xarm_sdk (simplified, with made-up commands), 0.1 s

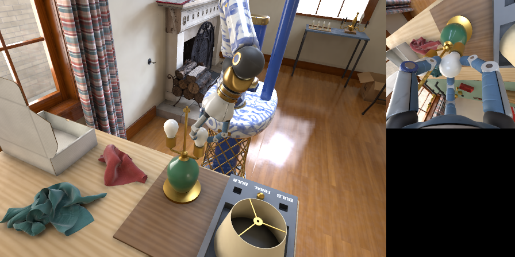R 500 25 287, 5 -36 -93, 79 58 -18, 41, tips 0 -29 146, 25 14 146, -24 14 146. Base. Camera 1039 202 704, -76 -29 -58, -40 91 7
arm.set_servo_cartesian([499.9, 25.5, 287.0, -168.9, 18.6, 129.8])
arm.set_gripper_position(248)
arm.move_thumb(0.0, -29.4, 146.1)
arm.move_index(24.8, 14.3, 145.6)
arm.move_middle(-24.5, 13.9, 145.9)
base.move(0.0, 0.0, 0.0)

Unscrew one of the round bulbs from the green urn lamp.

arm.set_servo_cartesian([499.1, 25.7, 287.8, -168.9, 18.6, 158.8])
arm.set_gripper_position(160)
arm.move_thumb(0.0, -21.3, 143.7)
arm.move_index(15.8, 9.1, 142.2)
arm.move_middle(-15.5, 8.5, 142.4)
